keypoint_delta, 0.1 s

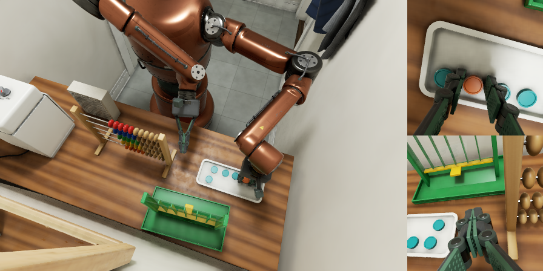R -42 745 303, -6 57 -82, -100 0 7, 0. L 207 841 206, 0 100 0, -95 0 31, 32. Camera 867, 4 90 43, 100 -4 0

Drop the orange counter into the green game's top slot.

R500500500 L500501500500499501500499501
